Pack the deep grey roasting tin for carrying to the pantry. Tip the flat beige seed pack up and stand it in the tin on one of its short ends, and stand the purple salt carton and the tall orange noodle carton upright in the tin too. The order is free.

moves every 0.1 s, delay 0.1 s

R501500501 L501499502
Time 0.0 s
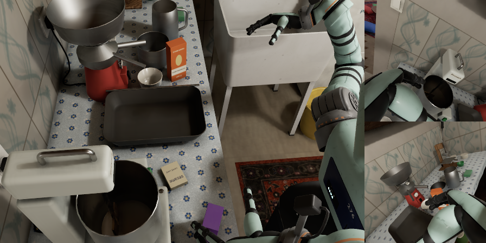C551 R557641442425540448453523585081t513490603i518589604m503590605e643682454 L517620303472540587581461544080t513510603i518411604m503411605e562634217

R498498498501498500500t500502501i500497501m500499500 L501499502
R492497493503494500500t500511503i500493502m500496501
R484494485505488501500t500502501i500498501m500497500
R475491477508482501500t500507502i500494501m500496500
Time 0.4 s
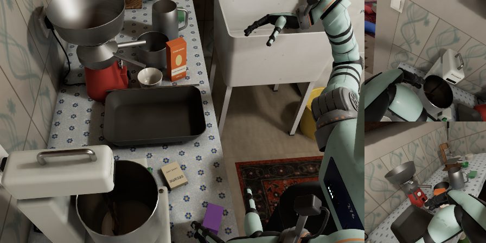C551 R554640439428542444447520583079t513495605i518584606m503587606e641680456 L517620303472540587581461544080t513510603i518411604m503411605e562634217

R470491473510479501500t501520502i499486502m500492500e457481522
R468494470511478502500t500502501i500499500m500499500e452482519
R468500469511478502500t500493499i500506499
R468508469511478501500
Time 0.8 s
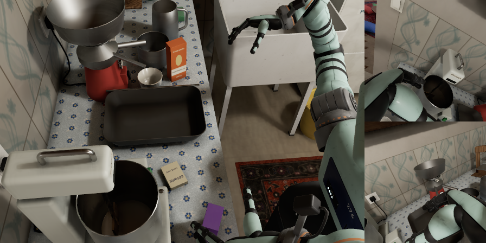C551 R541637426448551431423507564065t513503607i517578607m503583606e625675464 L516620303472540587581461544080t513510603i518411604m503411605e562634217

R469516470510478501500
R469523470510478502500
R470529472510479502500
R472533473509480502500
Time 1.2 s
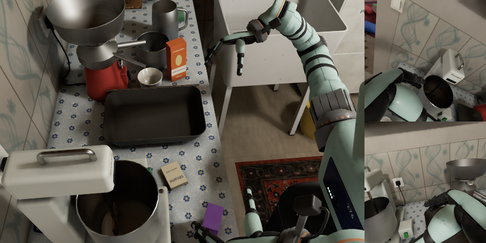C551 R527646411472562427406498535078t513495605i518585606m503585606e611671467 L517620303472540587581461544080t513510603i518411604m503411605e562634217

R475536475508482501500
R477539477508484501500
R478541479507485501500e473488499 Le501505497
R479543480507485501500
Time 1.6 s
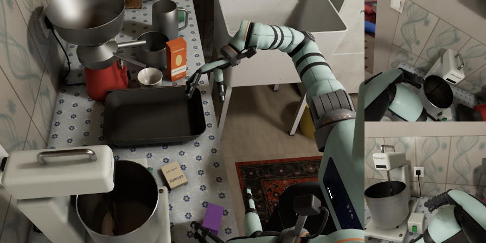C551 R517660401489570429401494510078t513494605i518585606m503585606e601668467 L516620303472540587581461544080t513510603i518411604m503411605e562634217

R481544481507486501500
R482545481506487501500
R484545483506487501500e466483494 Le500505498
R484545486506488501500e463500492 Le500506498
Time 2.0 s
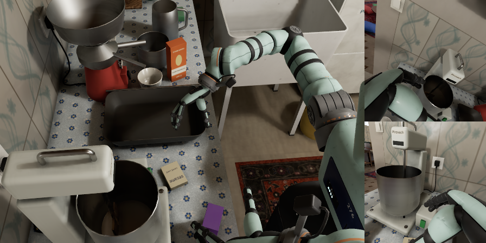C551 R507682390505578437401493485078t513494605i518585606m503585606e590663467 L517620303472540587581461544080t513510603i518411604m503411605e562634217

R484546486506489501500e459522489
R484546484506489501500
R486542484505489501500
R488537485504490501500
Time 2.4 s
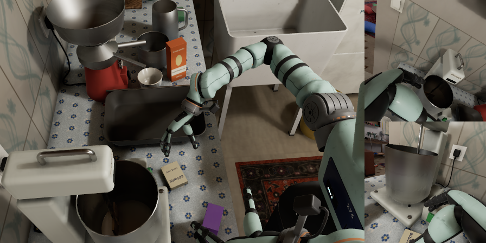C551 R499703383514583446406495467078t513494605i518585606m503585606e576670463 L516620303472540587581461544080t513510603i518411604m503411605e562634217

R491528489504492501500
R495518493503495501500
R498509497
R500503500
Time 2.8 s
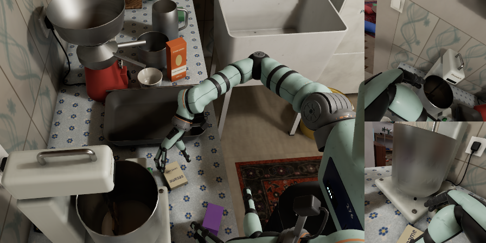C551 R495714379519586452410496457078t513494605i518585606m503585606e567682457 L516620303472540587581461544080t513510603i518411604m503411605e562634217

R501500501500500500500
hold
hold
R502504502
R502511502
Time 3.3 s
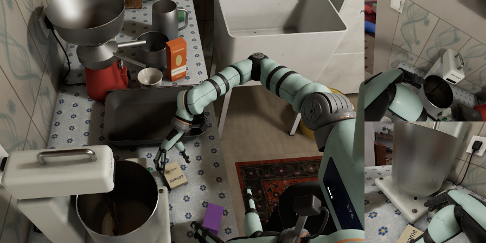C551 R495714379519586452410496457078t513494605i518585606m503585606e567683457 L517620303472540587581461544080t513510603i518411604m503411605e562634217

R501519502
R501528501
R501529501
R501525501
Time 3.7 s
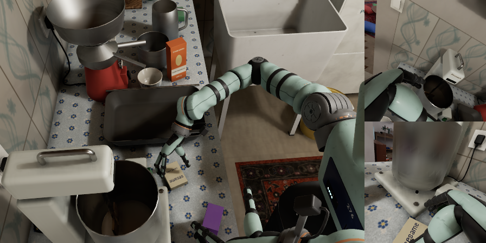C551 R495721379519586452410496457078t513494605i518585606m503585606e568687456 L517620303472540587581461544080t513510603i518411604m503411605e562634217

R501518502
R502511501
R502506501
hold
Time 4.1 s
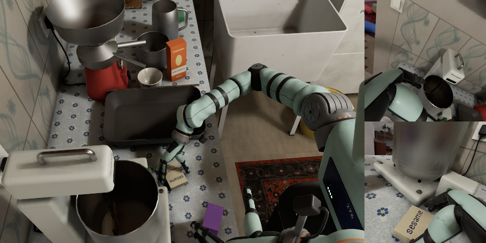C551 R495731379519586452410496457078t513494605i518585606m503585606e569692454 L517620303472540587581461544080t513510603i518411604m503411605e562634217

R501500502500499500500
hold
hold
R501499501
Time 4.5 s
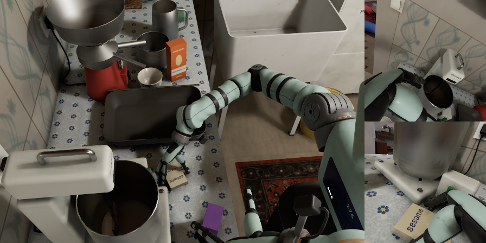C551 R495732379520586452410496456078t513494605i518585606m503585606e569693454 L517620303472540587581461544080t513510603i518411604m503411605e562634217

hold
hold
R502499502
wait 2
Ri500501500
Rt500504500i500498500m500496500
Ri500498500
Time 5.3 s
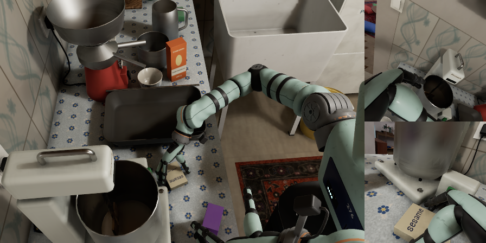C551 R495732379520586452410496456078t513494605i518585606m503585606e569693454 L517620303472540587581461544080t513510603i518411604m503411605e562634217

Rt500504500m500496500
Rt500503500m500496500
Rt500503500m500495500
Rt500503500i500505499m500495500
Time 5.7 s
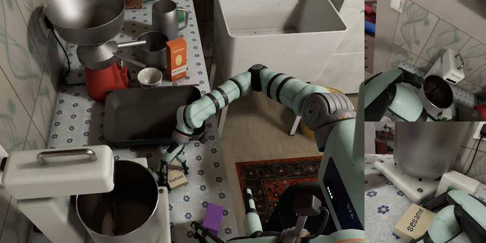C551 R495732379520586452410496456067t513500605i517579607m503579606e569693454 L517620303472540587581461544080t513510603i518411604m503411605e562634217

Rt500503500i500508498m500495500
Rt500503500m500495500
Rt500503500m500495500
Rt500498500m500500499
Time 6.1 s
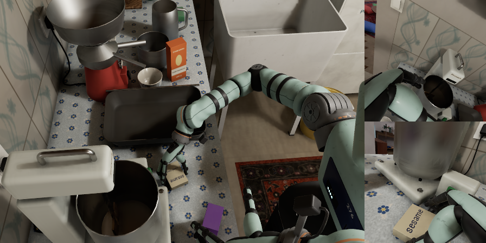C551 R495732379520586452410496456065t513503605i517587605m504574606e569693454 L517620303472540587581461544080t513510603i518411604m503411605e562634217

Rt500507500i500495501m500498499
Rt500517499i500489502m500495499
Rt501522498i500486503m500492499
Rt500518499i500490502m500491499
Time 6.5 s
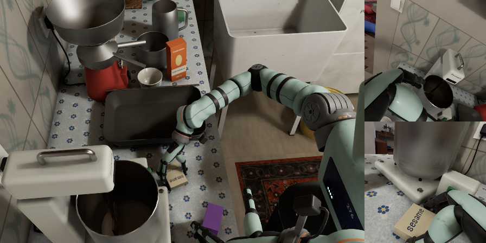C551 R495732379520586452410496456057t513507605i517579607m503575605e569693454 L517620303472540587581461544080t513510603i518411604m503411605e562634217

R501494501500500501500t500518497i500490500m501484498
R501488501501500501500
R502477502502500502500t500519497
R502464501503499503500i500494500m500487498
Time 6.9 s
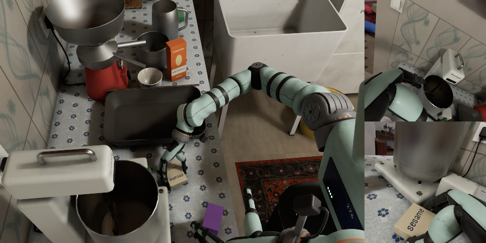C551 R495728379519587453410496456054t513507605i518574607m504573605e568691455 L516620303472540587581461544080t513510603i518411604m503411605e562634217

R501455501504499503500
R501450501504499503500
R499449506507498505500
R495451513510497508500
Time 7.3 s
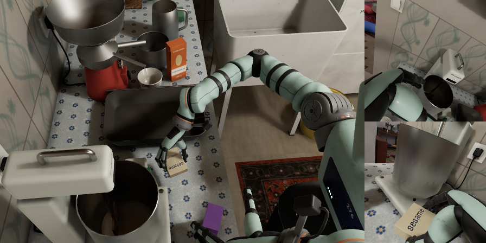C551 R495711379515590459411494455054t514507604i518575607m503573605e566679458 L517620303472540587581461544080t513510603i518411604m503411605e562634217

R489461522514497511500
R485474530517496513500
R482486535518495514500
R481494537519495515500
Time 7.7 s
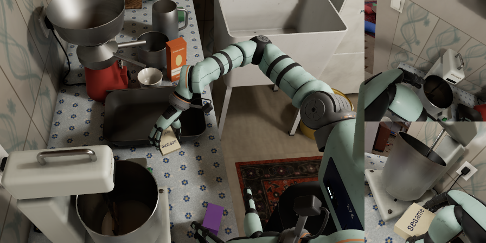C551 R489694390500598482416490447054t514507604i518575607m503573605e565666459 L517620303472540587581461544080t513510603i518411604m503411605e562634217

R481498537519496515500e495506497
R481500537519496515500
R482501537519496515500
R482501536520496515500
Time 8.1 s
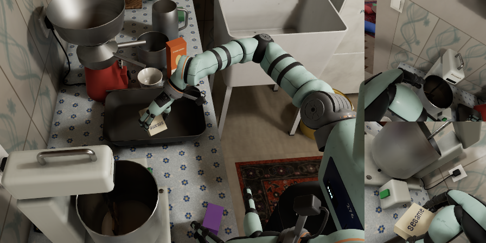C551 R479693406478597510422489438054t514507604i518575607m503573605e567665460 L517620303472540587581461544080t513510603i518411604m503411605e562634217

R483502535520495515500t499520498m501487498
R483502535519495515500
R483503535519496515500
R483505534520496515500
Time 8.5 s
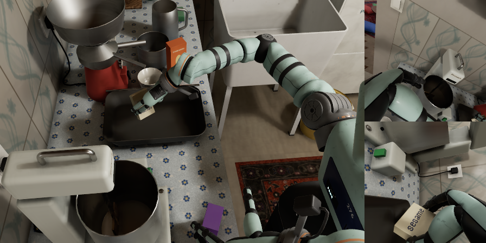C551 R471693420458585532429491431054t513507605i518575607m504573605e569666461 L517620303472540587581461544080t513510603i518411604m503411605e562634217

R485512532519496515500
R487522529518496514500
R491530521514497511500
R497533510509498507500
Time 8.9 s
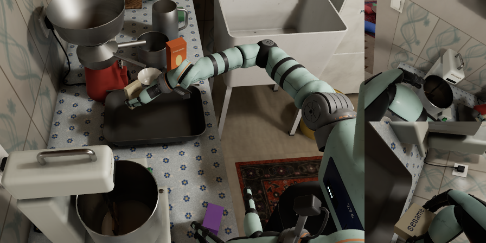C551 R462699436438559552435498424054t513507605i518574607m504573605e572672461 L517620303472540587581461544080t513510603i518411604m503411605e562634217

R500528504505499504500
R502519501503499503500
R502510501
R502504501
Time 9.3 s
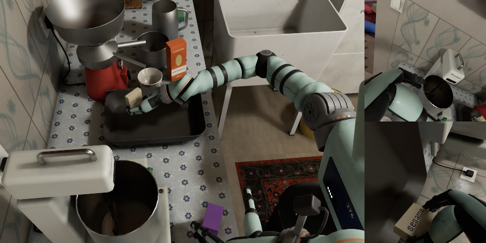C551 R461709437434551554437500423054t513507605i518574607m504573605e573682460 L516620303472540587581461544080t513510603i518411604m503411605e562634217

hold
hold
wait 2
R502505502
R502512502
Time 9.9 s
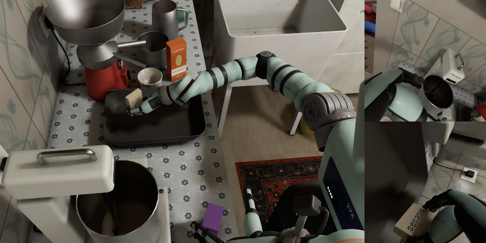C551 R461710437434551554437500423054t513507605i518574607m504573605e574683460 L517620303472540587581461544080t513510603i518411604m503411605e562634217

R502519502
R501522501
R501521501
R502518501
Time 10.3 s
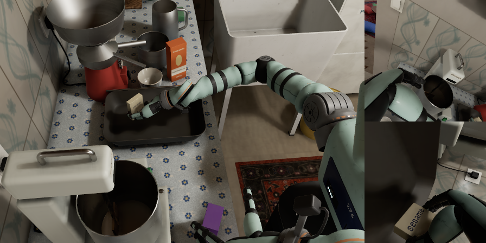C551 R461716437434551554437500423054t513507605i518574607m504573605e574688458 L517620303472540587581461544080t513510603i518411604m503411605e562634217

R502514501
R502511502
R502508501
R501504501
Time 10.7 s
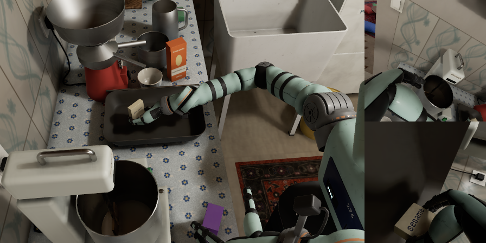C551 R461724437434551554437500423054t513507605i518574607m504573605e575693456 L517620303472540587581461544080t513510603i518411604m503411605e562634217

hold
R502500501
R502500501
hold
Rt499516499i500496501m500490499
R501500501t500505500i500499500m500497500
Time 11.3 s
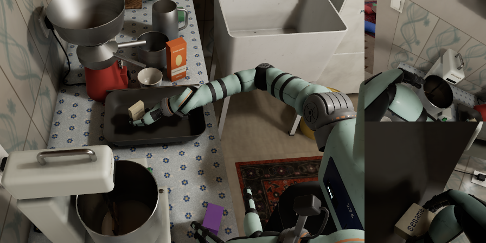C551 R461726437434551554437500423054t513507605i518574607m504573605e575694456 L517620303472540587581461544080t513510603i518411604m503411605e562634217

Rt500499500i500501500m500501500
Rt500499500i500501500m500501500
Rt500499500i500502500m500501500
Rt500498500i500502500m500502500
